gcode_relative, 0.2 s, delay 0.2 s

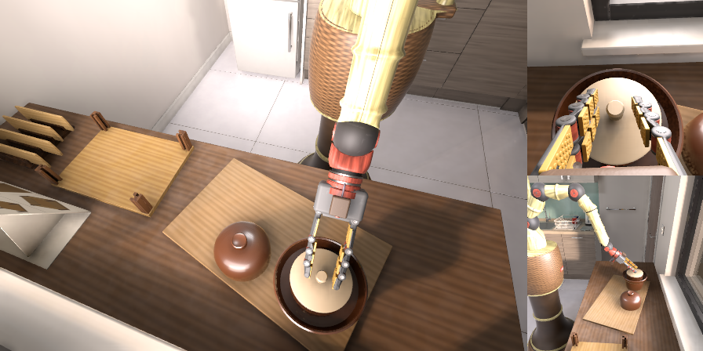R 779 -1 979, 75 -1 -66, -1 -100 0, 44. Base. Camera 948 -37 1536, -53 -22 -82, -30 95 -7

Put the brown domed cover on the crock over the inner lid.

G91 G1 X-5.4 Y-2.1 Z16.0
